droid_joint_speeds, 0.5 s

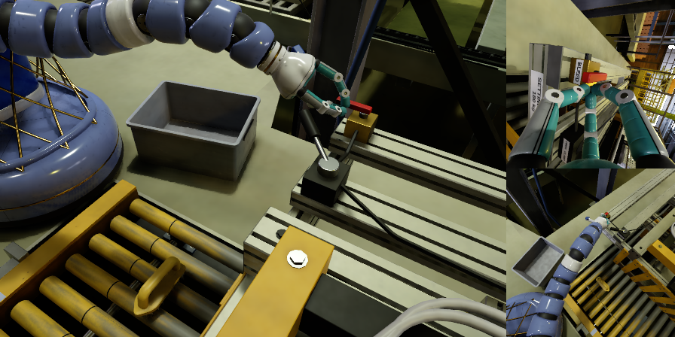R joints 2 13 -22 16 -30 -17 26, 974 170 524, 80 29 -52, 59 -31 74, 4, tips 0 -10 146, 9 5 147, -8 5 147. Torso joints 168. Camera 1136 -443 935, -36 63 -69, 86 52 2

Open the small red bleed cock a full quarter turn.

[-0.11, 0.05, 0.05, -0.06, -0.09, 0.03, 0.28, 0.95, 0.000, -0.002, 0.002, 0.014, -0.005, 0.005, 0.000, 0.000, 0.000, 0.000]
